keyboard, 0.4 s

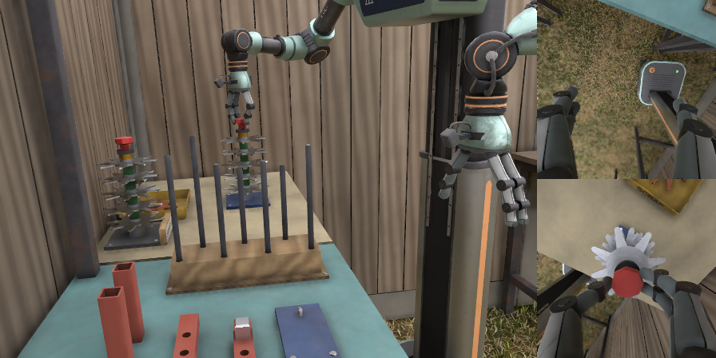R -92 150 1322, 0 100 0, -63 0 78, 34, tips 0 -26 145, 12 25 146, -12 25 146. L 337 234 667, 0 100 0, -36 0 93, 126, tips 0 75 145, 12 -74 147, -12 -74 147. Base. Camera 422, -1 25 97, 100 5 0

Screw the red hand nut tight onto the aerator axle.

R> e45 x15
